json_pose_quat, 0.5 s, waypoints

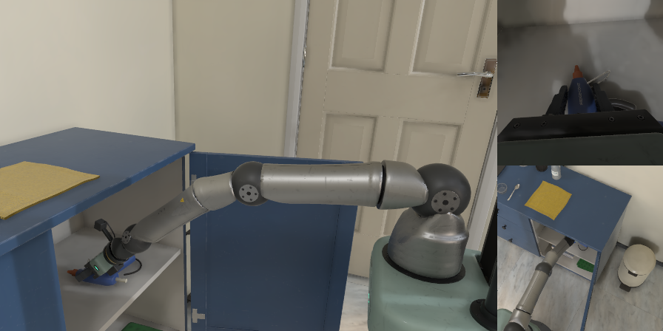R 892 73 460, 77 4 -64, 5 -100 0, 43. Base. Camera 192 777 1099, 29 -90 -32, -95 -32 4
{"arm": {"position": [0.892, 0.073, 0.460], "rotation": [0.010, -0.904, -0.024, -0.426], "gripper": 0.043}, "base": [0.000, 0.000, 0.000]}

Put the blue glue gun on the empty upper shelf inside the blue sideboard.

{"arm": {"position": [0.888, 0.072, 0.461], "rotation": [0.013, -0.905, -0.023, -0.424], "gripper": 0.055}}
